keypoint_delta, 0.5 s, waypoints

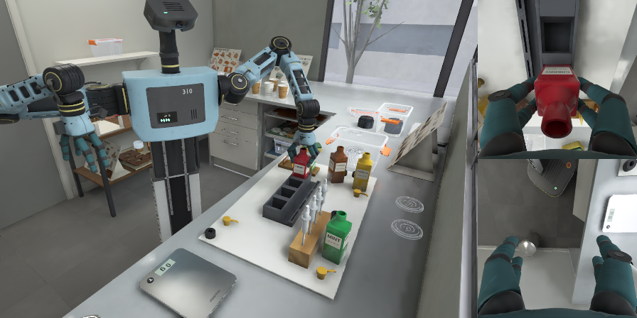R -425 367 725, 0 100 0, 84 0 -54, 112, tips 19 -66 131, 19 66 131, -19 66 131, -19 -66 131. L 261 544 1068, 0 100 0, -86 0 52, 48, tips 19 32 130, 19 -33 131, -19 -32 131, -19 32 131. Base. Camera 667, 0 45 89, 100 0 0

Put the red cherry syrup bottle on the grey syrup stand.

R499500500i500500500m500500500r500500500 L499496500496501503504501498t500503500i500497500m500497500r500503500 B500500500
